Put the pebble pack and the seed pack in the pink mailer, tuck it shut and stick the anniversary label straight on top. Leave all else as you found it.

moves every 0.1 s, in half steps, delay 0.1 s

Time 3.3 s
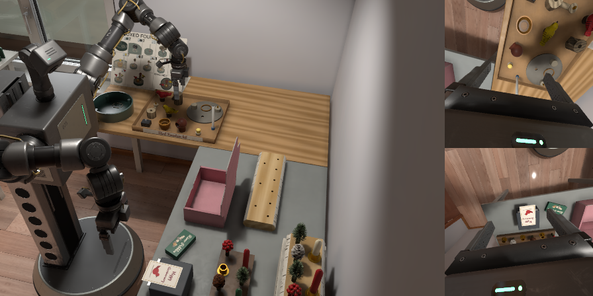C541 R432733425500600500515500599110e369657419 L459749637500600500515500599110e411666674

hold
R500496500 L500496500
R500488500e500488500 L500488500e500488500
R500474500e500474500 L500474500e500474500
R498462501e499460498 L500460500e500460500
R498450501e498452501 L498450501e500452500
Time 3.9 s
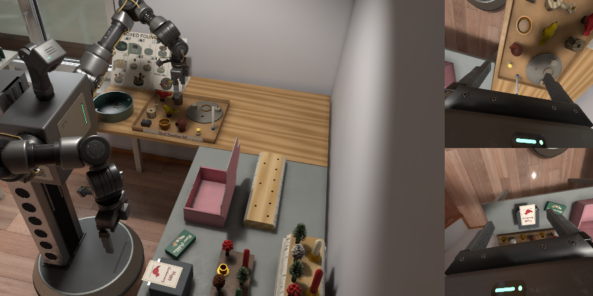C541 R432730425500600500515500599110e369652419 L459746637500600500515500599110e411662674

R500440500e498446505 L500440500e496446497
R500444500e500448504 L500444500e497448499
R500450500e500452500 L500450500e499452498
R500454500e499454498 L500454500e500454500
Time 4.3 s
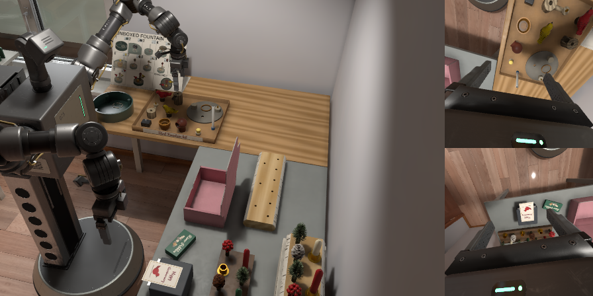C541 R432719425500600500515500599110e369642420 L459735637500600500515500599110e410652673

R500454500e500454500 L500454500e500454500
R499454498e500454500 L500454500e500454500
R500454500e500454500 L498456501e500454500
R500454500e500454500 L498456501e500454500
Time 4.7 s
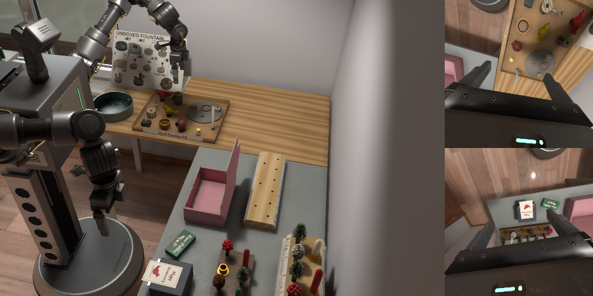C541 R432710425500600500515500599110e369634420 L459726637500600500515500599110e410643673

R500456500e500454500 L500454500e500454500
R500454500e500454500 L500452500e500454500
R500456500e499454498 L499454498e500456500
R500452500e500454500 L499454498e500454500
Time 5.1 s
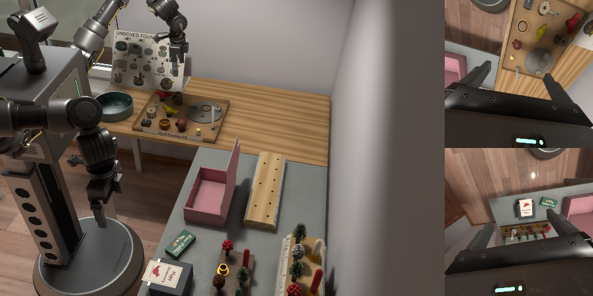C541 R432703425500600500515500599110e369627420 L459719637500600500515500599110e410636673

R500454500e500454500 L500456500e500454500
R500454500e499454498 L500456500e500454500
R500462500e500458496 L500462500e504458503
R500474500e501468493 L500472500e504468503
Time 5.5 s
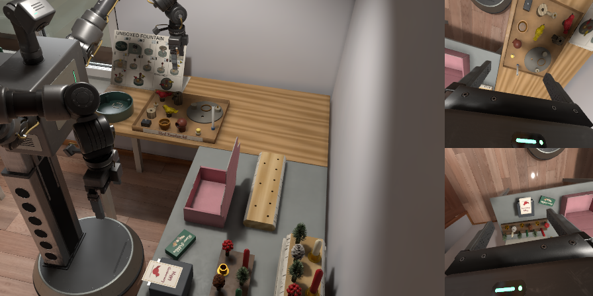C541 R432693425500600500515500599110e369616420 L459709637500600500515500599110e410625673

R500488500e500482496
hold
hold
hold
